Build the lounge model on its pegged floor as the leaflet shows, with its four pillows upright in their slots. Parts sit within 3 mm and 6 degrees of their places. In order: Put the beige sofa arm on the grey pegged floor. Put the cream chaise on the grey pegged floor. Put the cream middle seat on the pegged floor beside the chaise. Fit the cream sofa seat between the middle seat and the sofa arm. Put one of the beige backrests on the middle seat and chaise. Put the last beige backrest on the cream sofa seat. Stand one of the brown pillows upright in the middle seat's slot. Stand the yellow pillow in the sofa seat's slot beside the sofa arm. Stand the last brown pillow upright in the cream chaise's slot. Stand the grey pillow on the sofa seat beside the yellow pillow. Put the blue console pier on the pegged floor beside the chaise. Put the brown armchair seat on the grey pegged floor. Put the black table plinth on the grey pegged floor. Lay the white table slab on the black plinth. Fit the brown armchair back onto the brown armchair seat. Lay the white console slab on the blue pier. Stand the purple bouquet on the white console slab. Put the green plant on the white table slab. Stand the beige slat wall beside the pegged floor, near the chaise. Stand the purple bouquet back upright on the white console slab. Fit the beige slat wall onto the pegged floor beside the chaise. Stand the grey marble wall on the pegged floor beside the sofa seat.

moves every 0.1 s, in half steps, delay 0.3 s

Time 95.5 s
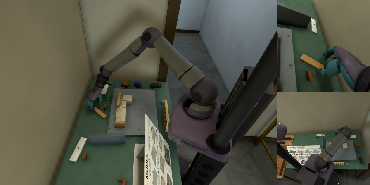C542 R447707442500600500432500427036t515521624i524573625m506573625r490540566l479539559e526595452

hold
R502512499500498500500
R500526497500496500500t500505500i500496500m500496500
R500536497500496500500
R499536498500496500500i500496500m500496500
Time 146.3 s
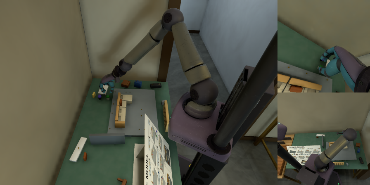C542 R461693462498600498401499514026t515526624i524567625m507567625r490541566l479539560e547573453

R415532546503506500500
R436538534
R464538521
R484530509503502500500
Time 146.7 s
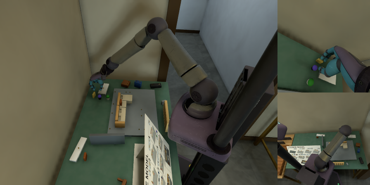C542 R443697473500600500402500518026t515526624i524567625m507567625r490541566l479539560e530582448

R498518504
hold
hold
hold
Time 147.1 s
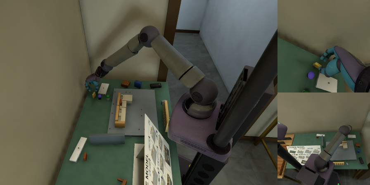C542 R436704476500600500402500519026t515526624i524567625m507567625r490541566l479539560e523591447

R500516500498500501500t500502500i500499500m500499500
R501532502t501507499i499497499m499497499r500500499l500500499
R501538502t500503500i500499500m500499500r500499500
R503530500t500506498i500497499m500497499r500500498l500500498
R503516500t499497501i500501501m500500501r500500501l500500501
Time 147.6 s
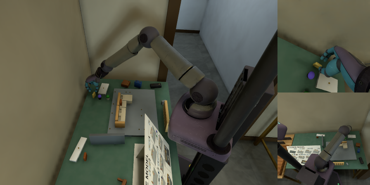C542 R436705476500600501402500519025t515527624i524567625m507567625r490541566l479539560e522593447

hold
hold
R502500499t500504500i500495500m500495500
Rt500506500i500494500
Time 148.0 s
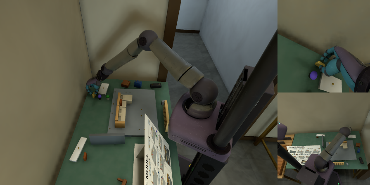C542 R436711477500600500402500519017t515532623i524564625m506565625r490540565l478539559e522597449

Ri500494500m500494500
Rt500505500i500495500m500495500
Rt501505499i500496499m500497499r500500499l501500499
Rt501513495i499493497m500494497r500500497l501500497
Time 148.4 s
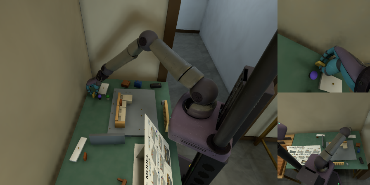C542 R436711477500600500402500519015t515532624i524562626m506562625r490540566l478539560e522598449

Rt502518493i498492497m499492496
Rt502515495i499493498m499493497r500500497l501500497
Rt502516494i499492497m499492496r500500497l501500497
Ri499491496r500500497
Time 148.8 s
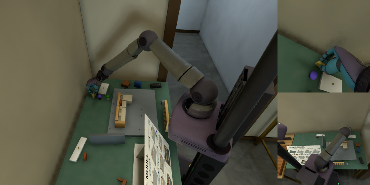C542 R436711477500600500402500519008t515535624i524558625m506558625r490540565l479539559e522598449

Ri498491497r500500497l500500498
Rr500500497l500500498
R502494499t502518494i498491497m500491496l500500498
R502478499r500501498l500501498
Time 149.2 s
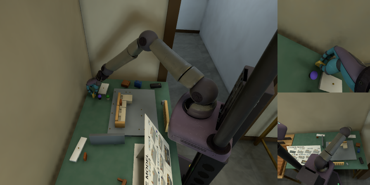C542 R436711477500600500402500519007t515536624i524558625m506558625r490540561l479539555e522598449

R505458496t502517494m500492497e497468482
R516440484500498500500t502516494r499501498e510444480
R530432466499496498500t501515495i499492497m500493497r499501499l500501499
R551434444499494498500t501514495
